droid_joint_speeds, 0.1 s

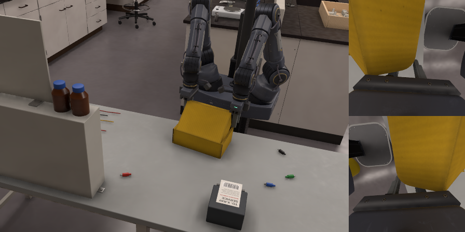R joints -42 34 -32 107 -3 48 -74, 427 -115 96, 0 0 -100, 100 0 0, 36. L joints -54 40 -50 107 14 48 -89, 426 118 96, 1 -1 -100, -100 1 -1, 36. Torso joints 471. Base. Camera 1692 367 893, -78 -34 -53, -43 90 5

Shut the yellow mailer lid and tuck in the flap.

[-0.20, -0.44, -0.10, -0.19, -0.18, 0.61, 0.12, 0.31, -0.01, -0.01, 0.00, 0.01, 0.00, 0.00, 0.00, 0.68, -0.001, 0.000, 0.000, 0.00]
